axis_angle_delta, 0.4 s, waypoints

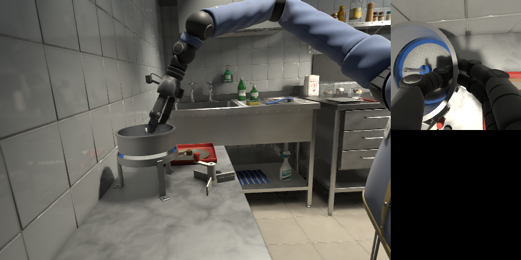R 782 -75 989, 36 28 -89, 32 -93 -16, 0, tips 0 -10 176, 15 7 178, -15 10 177. Camera 345 583 1147, 39 -89 -22, -92 -39 -5

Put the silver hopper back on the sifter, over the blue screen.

position: -0.1 0.0 -2.1; rotation: -0.03 -1.00 0.04 0.5; thumb: 0.0 3.3 -2.1; index: 0.0 -2.7 -1.5; middle: 0.0 -2.6 -1.4
